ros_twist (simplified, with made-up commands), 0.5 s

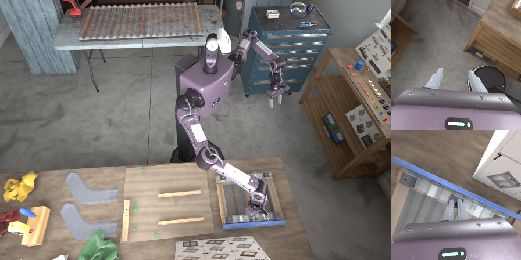R 657 -306 77, 21 -8 -98, -26 -97 2, 8. L 356 387 204, 35 -12 -93, -34 -94 -1, 62. Base. Camera 621 -800 1404, -37 44 -82, 76 65 2

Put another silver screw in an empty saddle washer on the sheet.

right_twist: {linear: {x: 0.000, y: 0.001, z: -0.006}, angular: {x: 0.00, y: 0.00, z: 0.00}}
right_gripper: {position: 0.018}
left_twist: {linear: {x: 0.000, y: 0.000, z: 0.000}, angular: {x: 0.00, y: 0.00, z: 0.00}}
left_gripper: {position: 0.062}
cmd_vel: {linear: {x: 0.000, y: 0.000}, angular: {z: 0.000}}
